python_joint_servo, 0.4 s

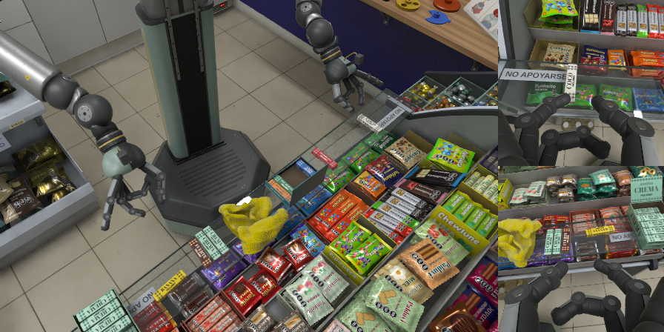R joints -26 65 -24 120 11 -29 144, 458 -331 118, 77 11 -63, 14 -99 0, 33, tips 0 -26 145, 23 104 128, 0 25 147, -23 -22 97. L joints -35 42 -22 117 30 -33 125, 400 337 62, 76 14 -64, 18 -98 0, 27, tips 0 23 145, 23 -104 128, 0 -21 147, -23 22 98. Torso joints 797. Base. Camera 935 -373 845, -51 32 -80, 51 86 2
right.servo_j([-0.461, 1.129, -0.419, 2.095, 0.198, -0.506, 2.522])
right.gripper.move(0.033)
right.move_thumb(0.000, -0.026, 0.145)
right.move_index(0.023, 0.104, 0.128)
right.move_middle(0.000, 0.025, 0.147)
right.move_ring(-0.023, -0.022, 0.097)
left.servo_j([-0.608, 0.729, -0.390, 2.047, 0.519, -0.581, 2.177])
left.gripper.move(0.027)
left.move_thumb(0.000, 0.023, 0.145)
left.move_index(0.023, -0.104, 0.128)
left.move_middle(0.000, -0.021, 0.147)
left.move_ring(-0.023, 0.022, 0.098)
torso.move(0.797)
base.move(0.000, 0.000, 0.000)

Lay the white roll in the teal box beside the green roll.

right.servo_j([-0.461, 1.129, -0.419, 2.095, 0.198, -0.507, 2.521])
right.move_index(0.023, 0.103, 0.128)
right.move_middle(0.000, 0.024, 0.147)
left.servo_j([-0.627, 0.752, -0.366, 2.019, 0.491, -0.548, 2.227])
left.gripper.move(0.026)
left.move_thumb(0.000, 0.024, 0.145)
left.move_middle(0.000, -0.022, 0.147)
